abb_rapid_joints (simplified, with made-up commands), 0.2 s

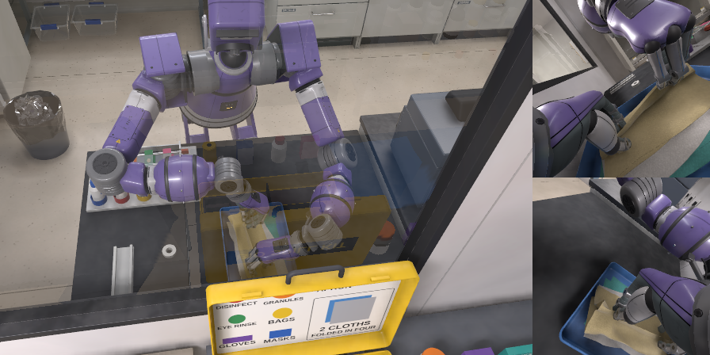R joints 107 39 -85 119 79 -68 -4, 405 -34 64, -3 -24 -97, 12 96 -24, 0, tips 16 41 125, 22 50 126, 5 47 126, -12 47 121. L joints 81 16 -44 70 91 -76 -66, 542 -35 33, -4 -30 -95, 12 95 -30, 19, tips 15 -30 125, 21 -64 126, 4 -65 125, -13 -64 122. Torso joints 341. Base. Camera 1152 -252 1169, -61 22 -76, 28 96 5
T_ROB_R: MoveAbsJ [106.9,39.3,-85.1,119.4,78.6,-68.4,-3.7], v10, fine, tool0;
T_ROB_R: g_MoveTo 0.0;
T_ROB_R: Set_thumb [15.7,40.6,125.1];
T_ROB_R: Set_index [22.3,50.1,125.6];
T_ROB_R: Set_middle [5.3,47.4,125.8];
T_ROB_R: Set_ring [-12.2,46.7,121.4];
T_ROB_L: MoveAbsJ [81.4,16.0,-44.2,69.8,91.0,-76.0,-66.2], v10, fine, tool0;
T_ROB_L: g_MoveTo 19.0;
T_ROB_L: Set_thumb [15.4,-30.4,124.9];
T_ROB_L: Set_index [21.2,-64.2,125.5];
T_ROB_L: Set_middle [3.7,-64.6,125.5];
T_ROB_L: Set_ring [-12.9,-64.1,122.1];
Set_torso [340.7];
Set_base [0.0,0.0,0.0];

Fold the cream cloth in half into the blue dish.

T_ROB_R: Set_thumb [18.3,71.6,110.3];
T_ROB_R: Set_index [18.7,32.0,117.9];
T_ROB_R: Set_middle [5.0,38.3,120.7];
T_ROB_R: Set_ring [-12.2,47.0,121.7];
T_ROB_L: MoveAbsJ [81.5,15.6,-44.4,69.8,90.7,-75.8,-65.8], v30, fine, tool0;
T_ROB_L: g_MoveTo 9.6;
T_ROB_L: Set_thumb [15.4,-36.4,124.9];
T_ROB_L: Set_index [21.2,-59.2,125.5];
T_ROB_L: Set_middle [3.7,-59.6,125.5];
T_ROB_L: Set_ring [-12.9,-58.1,122.1];
Set_base [-0.2,0.1,0.0];
